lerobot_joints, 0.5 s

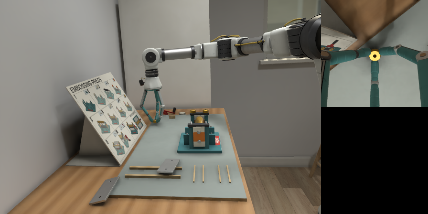R joints 84 68 -79 69 -95 89 -11, 578 -515 32, 0 0 -100, -98 -21 0, 16, tips 0 -14 199, 13 8 198, -12 8 199. Torso joints 279. Base. Camera 556 721 379, -1 -97 -23, -100 2 -6
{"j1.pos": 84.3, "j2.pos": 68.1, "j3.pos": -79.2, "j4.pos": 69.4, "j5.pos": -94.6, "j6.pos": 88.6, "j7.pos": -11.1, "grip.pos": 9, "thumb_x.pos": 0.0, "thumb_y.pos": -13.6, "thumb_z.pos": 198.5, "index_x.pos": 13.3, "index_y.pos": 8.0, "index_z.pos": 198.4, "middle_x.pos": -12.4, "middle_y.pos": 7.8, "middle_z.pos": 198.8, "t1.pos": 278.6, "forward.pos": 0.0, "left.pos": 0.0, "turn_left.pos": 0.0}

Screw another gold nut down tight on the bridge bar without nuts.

{"j1.pos": 89.5, "j2.pos": 69.8, "j3.pos": -81.7, "j4.pos": 81.7, "j5.pos": -92.6, "j6.pos": 91.9, "j7.pos": -38.0, "grip.pos": 1, "thumb_x.pos": 0.0, "thumb_y.pos": -3.6, "thumb_z.pos": 195.5, "index_x.pos": 0.4, "index_y.pos": -0.1, "index_z.pos": 193.4, "middle_x.pos": 0.7, "middle_y.pos": -1.2, "middle_z.pos": 193.7, "t1.pos": 276.2, "forward.pos": 0.0, "left.pos": 0.0, "turn_left.pos": 0.0}
